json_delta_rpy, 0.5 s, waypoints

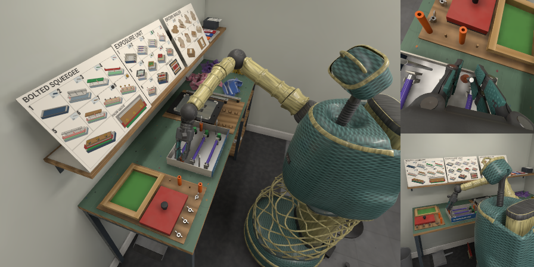R 743 5 94, 13 49 -86, 97 -26 -1, 29. Camera 602 747 937, 4 -74 -68, -100 -8 2

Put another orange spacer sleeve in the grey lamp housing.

{"arm": {"position": {"x": -0.1, "y": 43.8, "z": 58.1}, "rotation": {"roll": -4.9, "pitch": 1.3, "yaw": -0.6}, "grip": 0.32}}
